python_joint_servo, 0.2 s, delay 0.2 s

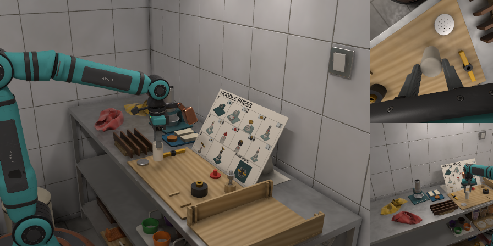R joints -3 -8 116 0 72 10, 557 26 124, 0 0 -100, 12 99 0, 39. Camera 170 -1348 767, 32 87 -37, 94 -34 0
arm.servo_j([-0.051, -0.144, 2.029, 0.005, 1.254, 0.169])
arm.gripper.move(0.039)

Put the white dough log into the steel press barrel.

arm.servo_j([-0.086, -0.131, 2.003, 0.005, 1.268, 0.169])
arm.gripper.move(0.035)
